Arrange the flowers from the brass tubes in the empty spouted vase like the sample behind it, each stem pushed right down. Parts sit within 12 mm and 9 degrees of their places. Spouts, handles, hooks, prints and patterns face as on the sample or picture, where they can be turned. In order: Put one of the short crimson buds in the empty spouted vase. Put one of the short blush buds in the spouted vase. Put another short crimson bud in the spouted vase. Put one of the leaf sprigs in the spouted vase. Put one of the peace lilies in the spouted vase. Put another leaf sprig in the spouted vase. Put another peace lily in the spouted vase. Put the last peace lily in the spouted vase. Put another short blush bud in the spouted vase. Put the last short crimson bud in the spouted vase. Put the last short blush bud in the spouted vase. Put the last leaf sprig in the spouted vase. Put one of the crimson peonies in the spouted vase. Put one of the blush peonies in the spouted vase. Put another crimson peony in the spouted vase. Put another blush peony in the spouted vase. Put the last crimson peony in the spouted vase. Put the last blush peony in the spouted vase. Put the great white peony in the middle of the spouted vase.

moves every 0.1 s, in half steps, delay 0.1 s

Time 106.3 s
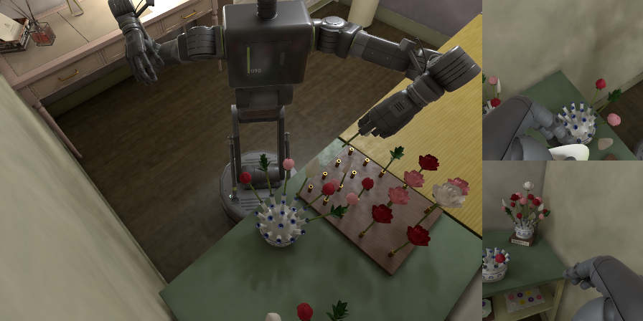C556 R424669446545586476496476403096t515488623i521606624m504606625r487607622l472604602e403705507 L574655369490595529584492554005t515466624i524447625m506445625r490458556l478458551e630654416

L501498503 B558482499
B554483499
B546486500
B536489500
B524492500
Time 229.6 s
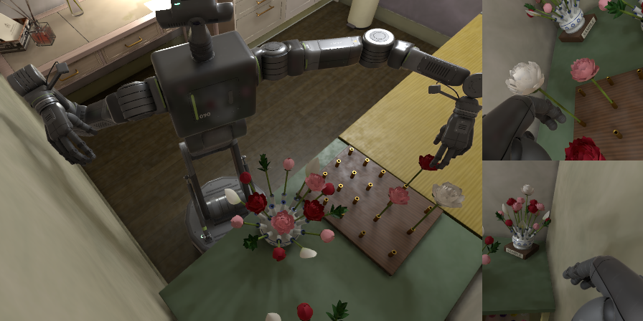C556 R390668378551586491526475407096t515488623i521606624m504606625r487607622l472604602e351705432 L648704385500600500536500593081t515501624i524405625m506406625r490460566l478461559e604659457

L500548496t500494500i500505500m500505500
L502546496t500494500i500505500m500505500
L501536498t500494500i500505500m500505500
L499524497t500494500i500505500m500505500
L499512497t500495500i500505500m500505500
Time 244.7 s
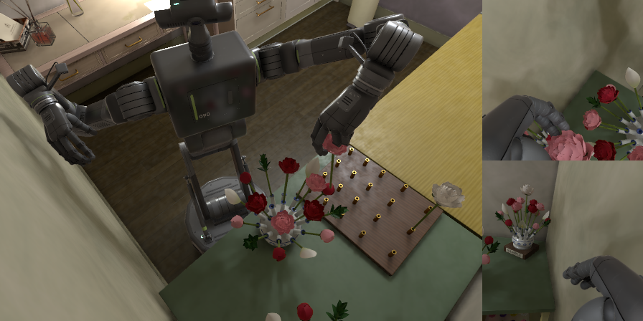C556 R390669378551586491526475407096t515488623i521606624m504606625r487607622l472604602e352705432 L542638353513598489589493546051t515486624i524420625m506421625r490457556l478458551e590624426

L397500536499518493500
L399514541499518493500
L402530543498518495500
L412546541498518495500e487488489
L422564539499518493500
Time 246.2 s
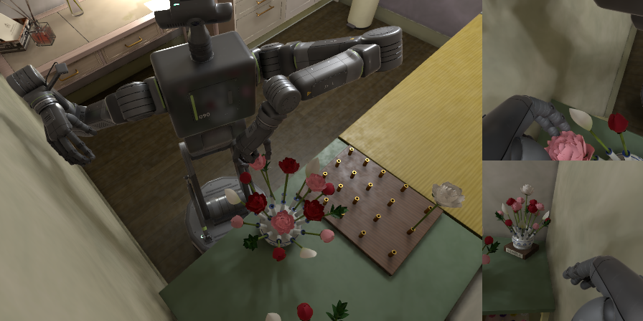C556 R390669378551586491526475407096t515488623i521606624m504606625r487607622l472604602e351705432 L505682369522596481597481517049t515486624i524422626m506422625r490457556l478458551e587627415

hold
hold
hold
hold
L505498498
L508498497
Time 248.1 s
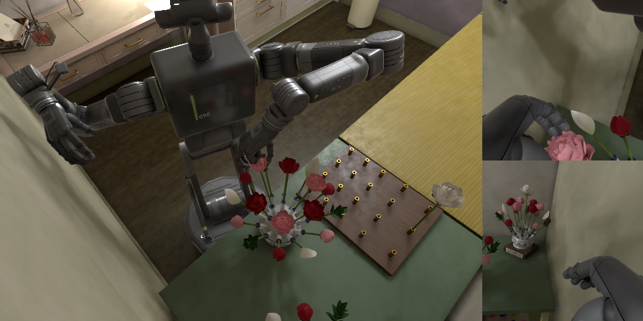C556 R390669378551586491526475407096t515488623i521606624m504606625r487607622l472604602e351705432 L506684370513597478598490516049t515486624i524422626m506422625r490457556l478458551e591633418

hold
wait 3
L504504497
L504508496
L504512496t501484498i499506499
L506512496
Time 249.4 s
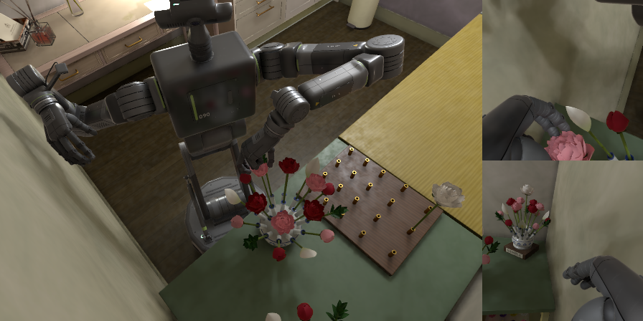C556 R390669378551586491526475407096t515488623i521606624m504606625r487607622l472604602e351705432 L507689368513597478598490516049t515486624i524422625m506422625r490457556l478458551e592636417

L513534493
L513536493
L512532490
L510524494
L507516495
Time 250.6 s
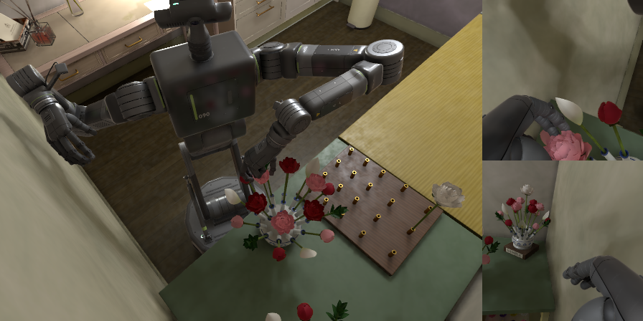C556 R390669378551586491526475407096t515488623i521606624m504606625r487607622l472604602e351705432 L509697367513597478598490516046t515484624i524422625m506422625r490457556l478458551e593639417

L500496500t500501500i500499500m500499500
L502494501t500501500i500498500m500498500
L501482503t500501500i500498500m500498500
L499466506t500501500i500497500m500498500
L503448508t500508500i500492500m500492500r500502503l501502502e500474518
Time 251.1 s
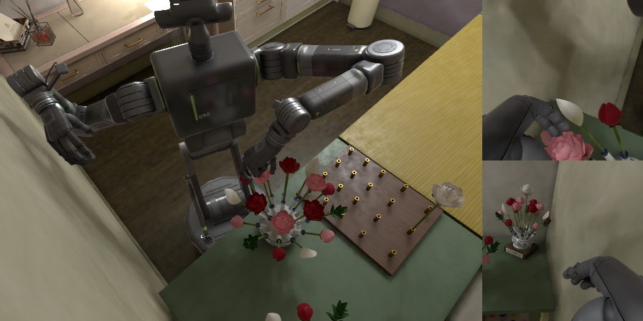C556 R390669378551586491526475407096t515488623i521606624m504606625r487607622l472604602e351705432 L508695367513597478598490516053t515487624i524419626m506419625r490457556l478458551e593638417

L513438509499498502500t500513500i500487500m500487500r500503504l500501503
L543444504499494502500t500517500i500485500m500484500r500502506l501502505
L574454495498486504500t500516499i500487500m500484500l500501504
L596470488499478506500
L602480484498470508500t500505499i500495499r500500502l500500502
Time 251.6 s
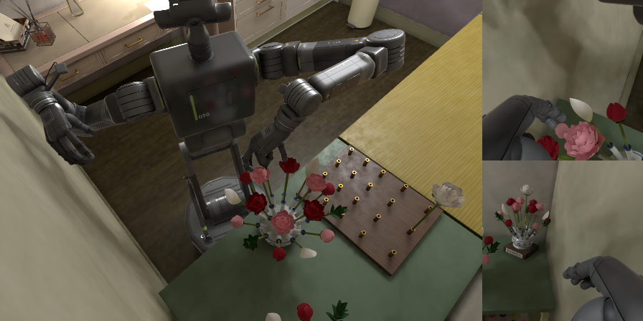C556 R390669378551586491526475407096t515488623i521606624m504606625r487607622l472604602e351705432 L518682368513597478597492523094t515508624i524399626m506399625r490460562l478460556e598638430

L593490484497466510500r500500502e521526571
L582494483498464508500r500500502l501500502e515518564
L578496483498464508500r500500502
L578498483498464508500
L577500485498464508500l500501501
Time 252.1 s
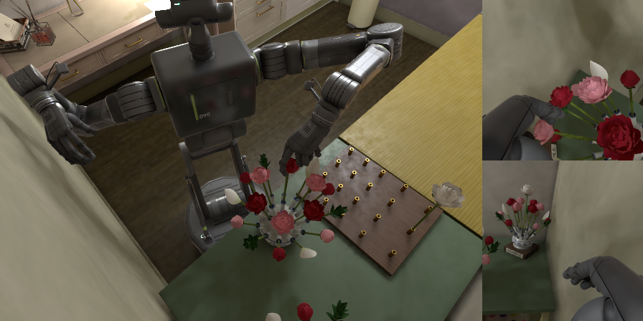C556 R390669378551586491526475407096t515488623i521606624m504606625r487607622l472604602e351705432 L540680364511597480586501551096t515510623i524396625m506396625r490460565l479460559e602645446

L580500484501464507500
L580500484501464507500
L578502483499464506500
L578502483499462506500
L576502482501464507500
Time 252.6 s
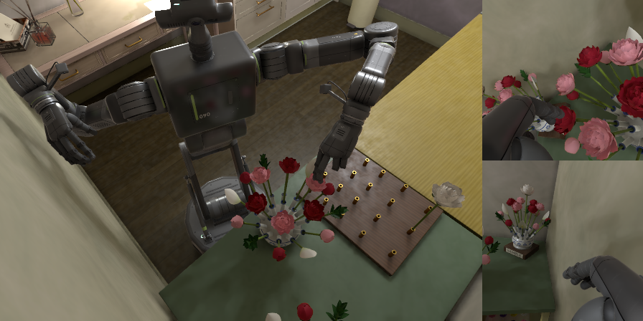C556 R390669378551586491526475407096t515488623i521606624m504606625r487607622l472604602e351705432 L558680361511598483568506573096t515510623i524396625m506396625r490460566l478461560e603649453

L578502483501464507500
L579502481501464507500e499502515
L578502483501464507500e498498513
L576502482501464507500
L576502482504462506500
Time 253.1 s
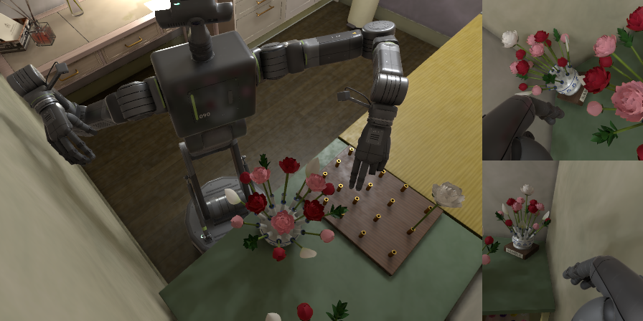C556 R390669378551586491526475407096t515488623i521606624m504606625r487607622l472604602e351705432 L579681357508599487538509592096t515510623i524396625m506396625r490460566l478461560e603651458

L579502481504462506500
L576502482502464505500
L578502483502464505500
L578502483504464506500
L576502482504464506500
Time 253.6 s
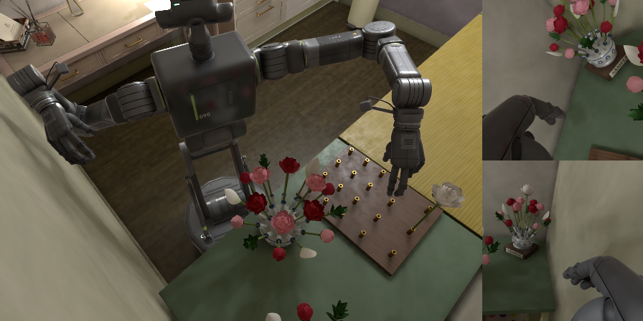C556 R390669378551586491526475407096t515488623i521606624m504606625r487607622l472604602e351705432 L597681353506599491509508599096t515510623i524396625m506396625r490460566l478461560e603651457

L576502482504464504500
L579502481504464504500
L586504480504464504500e498482468
L593504479504464504500
L598504478504470504500
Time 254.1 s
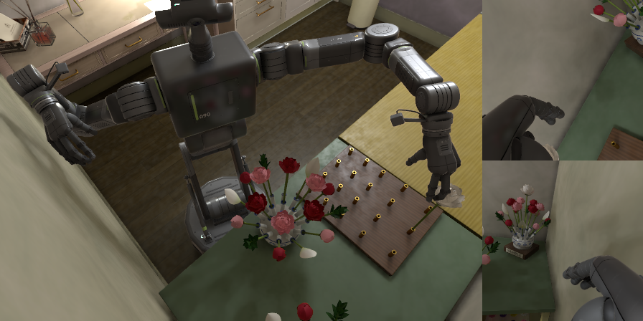C556 R390669378551586491526475407096t515488623i521606624m504606625r487607622l472604602e351705432 L617682349502600497477504597096t515510623i524396625m506396625r490460566l478461560e603649450

L598508478504478502500
L583508481502488501500
L563506487502494501500
L531504491
hold
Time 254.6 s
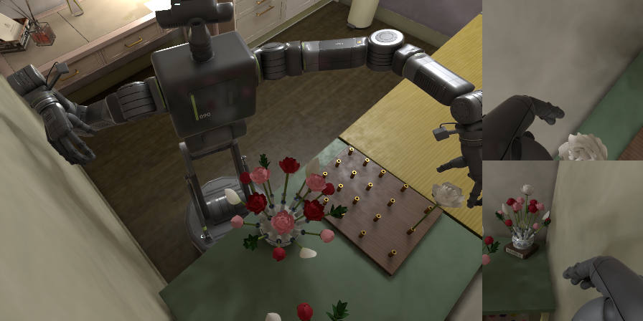C556 R390669378551586491526475407096t515488623i521606624m504606625r487607622l472604602e351705432 L639684345499600500460500592096t515510623i524396625m506396625r490460566l478461560e602647439

hold
L498498499
hold
hold
hold
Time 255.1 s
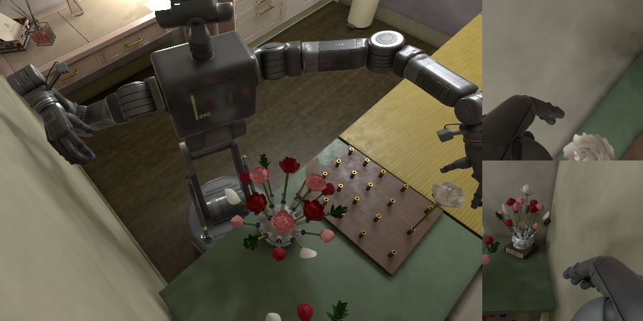C556 R390669378551586491526475407096t515488623i521606624m504606625r487607622l472604602e351705432 L640684345500600500460500592096t515510623i524396625m506396625r490460566l478461560e602647438

L500500496
hold
L497500496
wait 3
L496520503t500492501i500505500m500505500
L495540506i500505500
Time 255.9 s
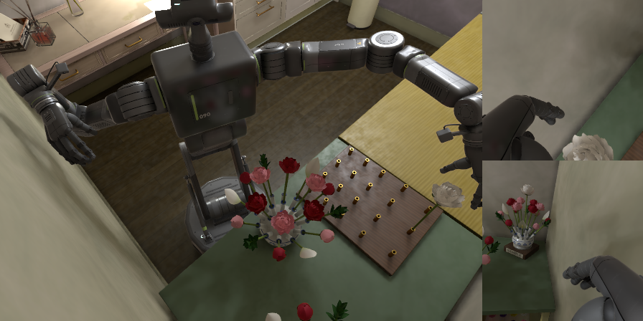C556 R390669378551586491526475407096t515488623i521606624m504606625r487607622l472604602e351705432 L640684345500600500460500592096t515510624i524396625m506396625r490460566l478461560e602648438

L496552507501498498500t500493501i500503500m500505500
L498546504t500495500i500498499m500505500
L498538499t500496500i500496498m501505500e502506505
L499526497t500497500i500494498m501505500
L499514497t500501500i500491498m500505500
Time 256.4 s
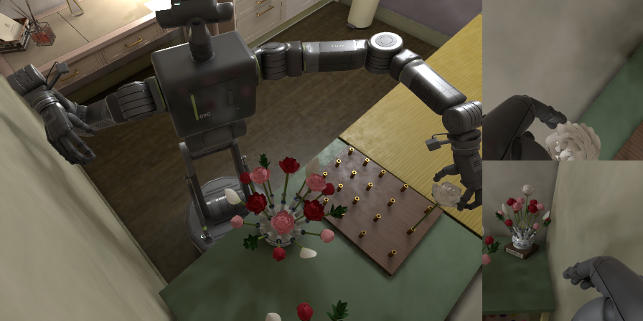C556 R390668378551586491526475407096t515488623i521606624m504606625r487607622l472604602e351705432 L639695346501600500460500591081t515500625i523405627m506404625r490460566l478461560e603651441

Lt500497500i500494498m500501500
L503506499t500491501i500497499m500502500r500500498l500499498
Lt500488501i501500500m500503500r500500497l501500497
Lt500490501i500499500m500505501r500500497l501499497
Li500499500m500506501r500500497l501499497
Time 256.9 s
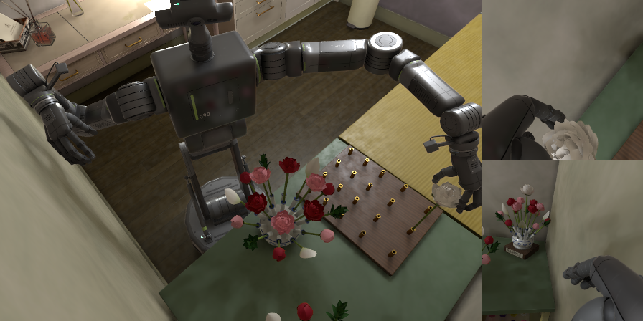C556 R390669378551586491526475407096t515488623i521606624m504606625r487607622l472604602e351705432 L639696346501600500460500591081t515499625i523402627m506404625r490460564l479461558e603651441

Lm500507500r500500497
Lt500493500r500500497l500500498
hold
Lr500499497l500500498
hold
Lt500492500i500501500m500507500r500499498l500499498
hold
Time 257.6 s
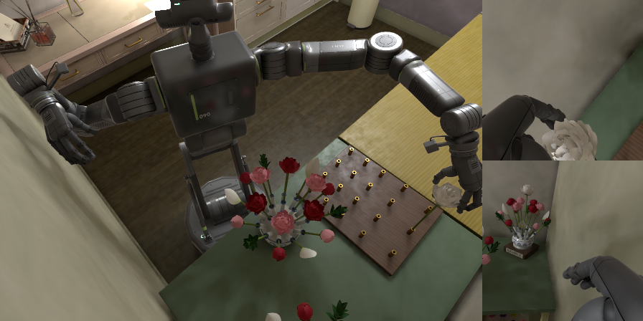C556 R390669378551586491526475407096t515488623i521606624m504606625r487607622l472604602e351705432 L639696346501600500460501591080t515498624i523401626m506405625r490459558l479460553e603651441

L501494498t500488500i500502500m500509500r500499499
L501476498t500486500i500501500m500510500l500499499
L501452498t500485500i500501500r499499499
L499432497t500485500r499499499
L495416497t500485500
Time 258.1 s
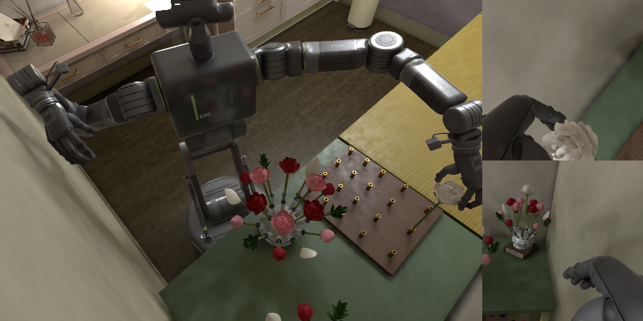C556 R390668378551586491526475407096t515488623i521606624m504606625r487607622l472604602e351705432 L639690346501600500459500591075t515497624i523405627m506407625r490458556l478458551e602649441

L493400496r500499499e490460484
L487388496502502501500e487454478
L479384496e483452480
L470386496500504500500e482454482
L465386498500504500500t500486500i501501500m500509500e480452481
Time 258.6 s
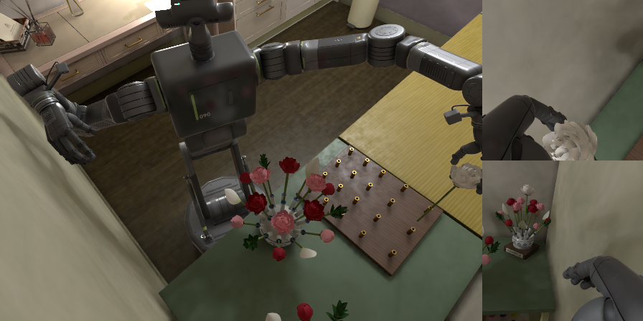C556 R390669378551586491526475407096t515488623i521606624m504606625r487607622l472604602e351705432 L636664346500600500460500592073t515495624i523406628m506408625r490457556l478458551e599638436

L458392499500504500500e480452481
L451392500502504501500e476450481
L446396500502506501500e471448481
L440400499500506500500
L434402498500506500500
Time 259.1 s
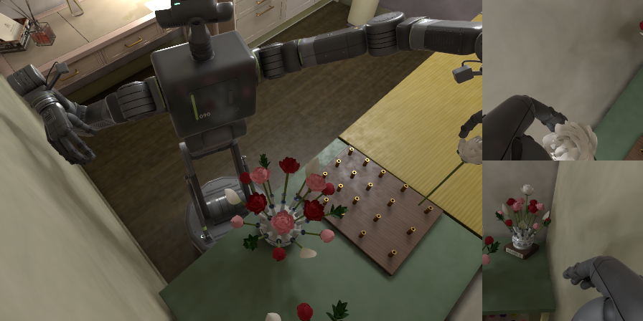C556 R390669378551586491526475407096t515488623i521606624m504606625r487607622l472604602e352705432 L625639346500600500464500593071t515494625i524407628m507410625r490457556l478458551e594628432

L428406500500506500500
L422410499502506501500
L420420500502506501500
L411426500500506500500
L407432503500506500500e465458498
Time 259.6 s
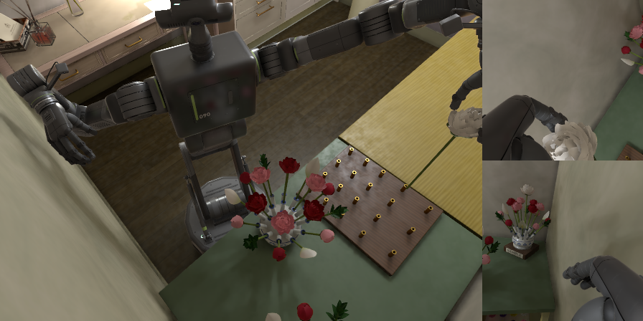C556 R390669378551586491526475407096t515488623i521606624m504606625r487607622l472604602e351705432 L604614347500600500469500595069t515493625i524408628m507410626r490457556l478458551e584614428

L401442502500506500500t501487500i500499499e466460501
L396454502500506500500e469466500
L389470503502506501500e477474502
L389484503e482480504
L387502502502506501500e490488506
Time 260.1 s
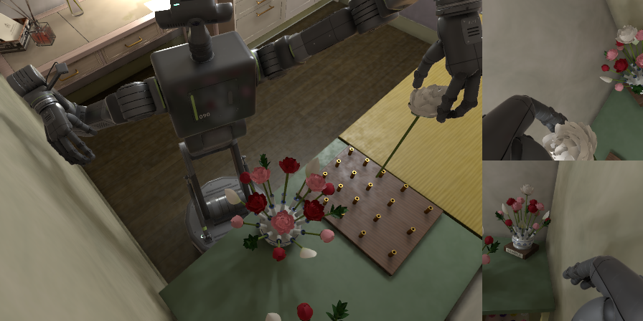C556 R390669378551586491526475407096t515488623i521606624m504606625r487607622l472604602e351705432 L577602349500600500474500597068t515492625i523408628m507411626r490457556l478458551e577606428

L390520501500506500500e496496507
L396536502499506502500e504500506
L401550502501506503500e506504505
L407566503501506503500e510508503
L419576502502506501500e511512501
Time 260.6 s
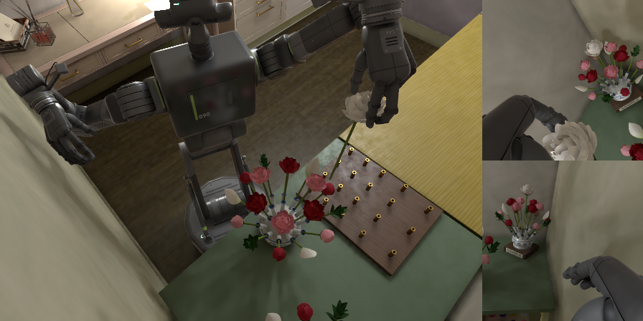C556 R390669378551586491526475407096t515488623i521606624m504606625r487607622l472604602e351705432 L552608350500600500478500598067t515492625i523408628m506411626r490457556l478458551e577605429

L428586502499506502500e513516500
L436594502e515518496
L448602501501504503500e517520493
L457606501502504501500e516520490
L467610499502504501500e516524490
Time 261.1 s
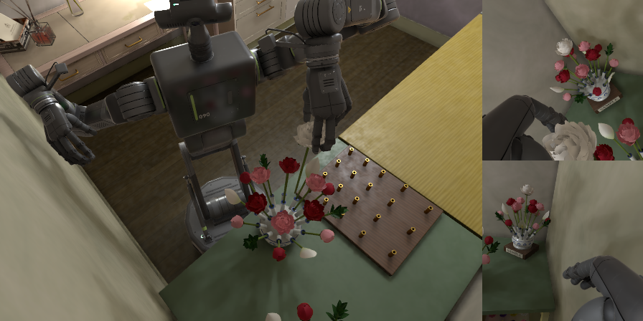C556 R390669378551586491526475407096t515488623i521606624m504606625r487607622l472604602e351705432 L531633351500600500483500599067t515491625i523408628m506411626r490457556l478458551e581610428

L478606500e516526490
L488594501e516526490
L496576500e515522492
L501548498500502500500e509512496
L503522499e505506498
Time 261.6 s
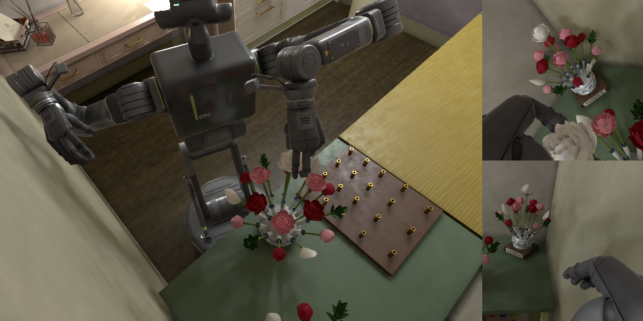C556 R390669378551586491526475407096t515488623i521606624m504606625r487607622l472604602e351705432 L527656351500600501484499599067t515491625i523408628m506411626r490457556l478458551e584615426

L503504499
hold
hold
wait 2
L505500498
L506500496
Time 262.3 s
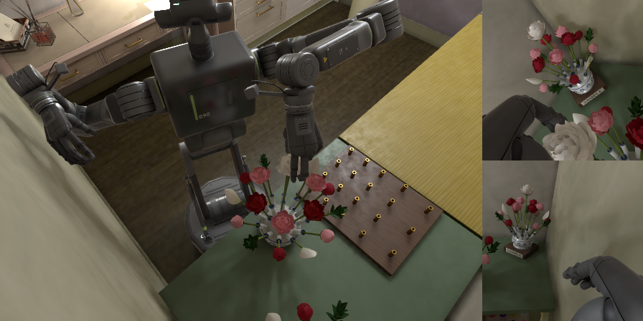C556 R390669378551586491526475407096t515488623i521606624m504606625r487607622l472604602e351705432 L526659351500600501485499599067t516491625i523408628m506411626r490457556l478458551e585616425

hold
hold
hold
L501500503498500499500
L500502504496500498500
L497506505495500497500
